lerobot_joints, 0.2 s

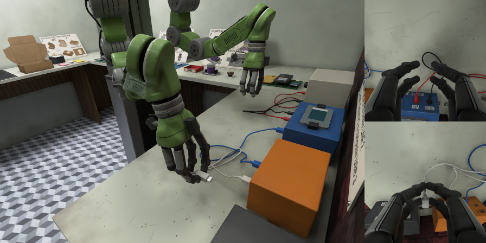R joints 26 -8 59 67 141 133 18, 524 -364 932, 27 7 -96, -3 100 6, 0, tips 19 -4 147, 18 9 147, -18 13 146, -18 -13 145. L joints -12 -19 79 59 79 -165 -1, 467 99 960, 0 -6 -100, -1 100 -6, 22, tips 19 19 146, 18 -19 147, -18 -19 147, -18 19 147. Torso joints 719. Base. Camera 726 -621 1244, -57 66 -48, 78 63 -7
{"right_j1.pos": 25.9, "right_j2.pos": -8.0, "right_j3.pos": 59.2, "right_j4.pos": 67.1, "right_j5.pos": 141.4, "right_j6.pos": 133.3, "right_j7.pos": 17.8, "right_grip.pos": 0, "right_thumb_x.pos": 18.9, "right_thumb_y.pos": -3.7, "right_thumb_z.pos": 146.9, "right_index_x.pos": 18.4, "right_index_y.pos": 8.7, "right_index_z.pos": 147.0, "right_middle_x.pos": -18.4, "right_middle_y.pos": 12.5, "right_middle_z.pos": 146.2, "right_ring_x.pos": -18.4, "right_ring_y.pos": -12.5, "right_ring_z.pos": 145.5, "left_j1.pos": -12.0, "left_j2.pos": -18.6, "left_j3.pos": 79.1, "left_j4.pos": 58.6, "left_j5.pos": 79.0, "left_j6.pos": -164.8, "left_j7.pos": -0.6, "left_grip.pos": 17, "left_thumb_x.pos": 18.7, "left_thumb_y.pos": 18.7, "left_thumb_z.pos": 146.5, "left_index_x.pos": 18.4, "left_index_y.pos": -19.1, "left_index_z.pos": 146.8, "left_middle_x.pos": -18.4, "left_middle_y.pos": -19.1, "left_middle_z.pos": 147.1, "left_ring_x.pos": -18.4, "left_ring_y.pos": 19.0, "left_ring_z.pos": 147.0, "t1.pos": 719.5, "forward.pos": 0.0, "left.pos": 0.0, "turn_left.pos": 0.0}

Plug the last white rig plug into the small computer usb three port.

{"right_j1.pos": 31.8, "right_j2.pos": 1.3, "right_j3.pos": 53.3, "right_j4.pos": 60.6, "right_j5.pos": 144.7, "right_j6.pos": 127.8, "right_j7.pos": 15.3, "right_grip.pos": 0, "right_thumb_x.pos": 18.4, "right_thumb_y.pos": 28.2, "right_thumb_z.pos": 124.5, "right_index_x.pos": 18.4, "right_index_y.pos": -35.1, "right_index_z.pos": 115.0, "right_middle_x.pos": -18.4, "right_middle_y.pos": -29.2, "right_middle_z.pos": 117.0, "right_ring_x.pos": -18.4, "right_ring_y.pos": 27.7, "right_ring_z.pos": 118.0, "left_j1.pos": -13.7, "left_j2.pos": -19.6, "left_j3.pos": 81.4, "left_j4.pos": 56.6, "left_j5.pos": 75.3, "left_j6.pos": -165.0, "left_j7.pos": -1.1, "left_grip.pos": 18, "left_thumb_x.pos": 18.7, "left_thumb_y.pos": 18.8, "left_thumb_z.pos": 146.5, "left_index_x.pos": 18.4, "left_index_y.pos": -19.1, "left_index_z.pos": 146.8, "left_middle_x.pos": -18.4, "left_middle_y.pos": -19.8, "left_middle_z.pos": 147.1, "left_ring_x.pos": -18.4, "left_ring_y.pos": 19.0, "left_ring_z.pos": 147.0, "t1.pos": 719.5, "forward.pos": 0.1, "left.pos": 0.0, "turn_left.pos": 0.0}
